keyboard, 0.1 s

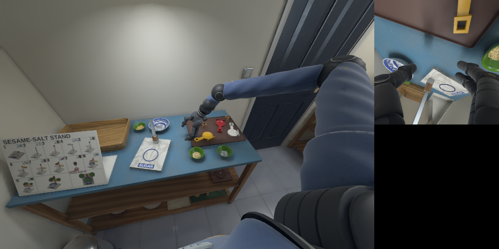R -11 602 636, -52 86 5, 31 24 -92, 94, tips 0 -59 177, 15 57 178, -15 58 178. Base. Head -22 40. Camera 702, 0 64 76, 100 0 0

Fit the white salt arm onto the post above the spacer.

> d27 f2 w5 i1 q4 l3
